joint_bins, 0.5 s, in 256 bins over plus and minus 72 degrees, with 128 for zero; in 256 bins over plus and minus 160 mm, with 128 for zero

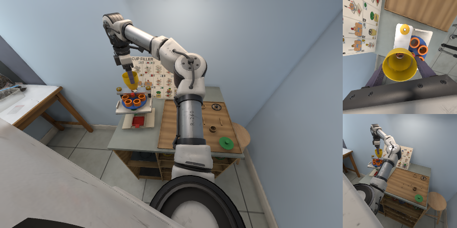R joints -14 112 -89 63 -71 100 119, 653 458 1082, 1 1 -100, -64 -77 -1, 77. Torso joints 609. Base. Camera 242 33 1400, 61 28 -74, 41 -91 0

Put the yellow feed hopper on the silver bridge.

128 127 128 130 126 128 129 160 129 128 128 128
